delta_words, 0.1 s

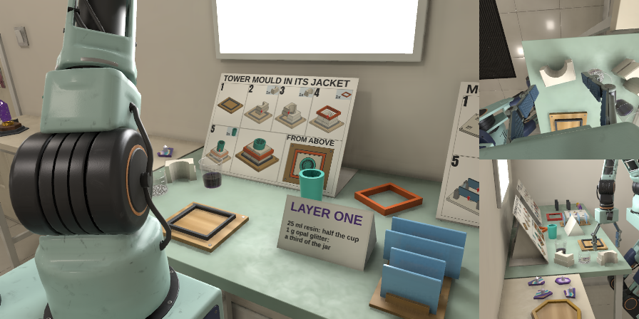R -316 348 827, 0 100 -1, 36 1 93, 104. Base. Camera 1230, -2 36 93, 100 6 0

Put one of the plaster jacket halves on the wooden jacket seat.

R left 8 away 4 tipaway 0
